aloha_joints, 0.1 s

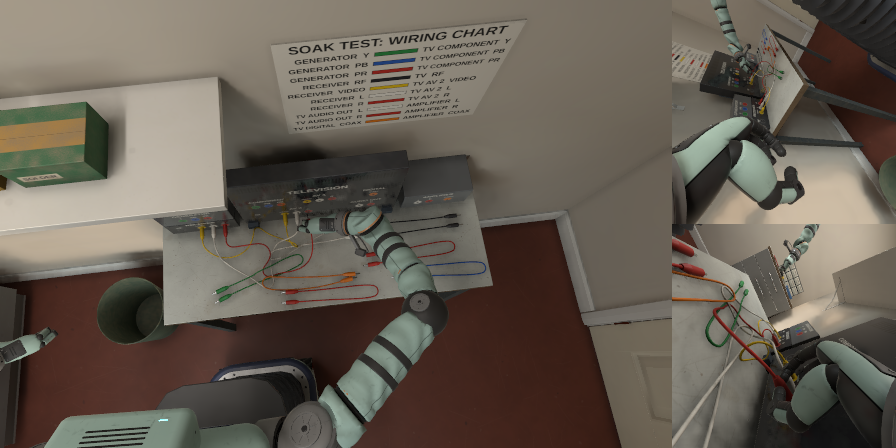R joints 74 71 -92 78 -13 51 33, 565 -253 64, 37 36 -86, -3 93 38, 1, tips 15 29 90, 17 48 92, 5 37 53. L joints 27 128 -61 129 11 23 20, 347 401 125, 39 12 -91, -30 95 0, 8, tips 15 -24 91, 15 -54 92, 6 -36 62. Torso joints 200. Base. Camera 228 -286 1218, 28 -3 -96, -12 -99 0
[0.467, 2.231, -1.067, 2.252, 0.195, 0.396, 0.350, 0.11, 0.015, -0.024, 0.091, 0.015, -0.054, 0.092, 0.006, -0.036, 0.062, 1.286, 1.238, -1.606, 1.358, -0.229, 0.890, 0.570, 0.01, 0.015, 0.029, 0.090, 0.017, 0.048, 0.092, 0.005, 0.037, 0.053, 0.200, 0.000, 0.000, 0.000]

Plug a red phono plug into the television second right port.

[0.468, 2.231, -1.069, 2.252, 0.196, 0.396, 0.349, 0.11, 0.015, -0.025, 0.091, 0.015, -0.053, 0.092, 0.006, -0.036, 0.062, 1.286, 1.236, -1.605, 1.359, -0.226, 0.880, 0.573, 0.00, 0.016, 0.034, 0.088, 0.017, 0.042, 0.089, 0.005, 0.037, 0.053, 0.200, 0.000, 0.000, 0.000]
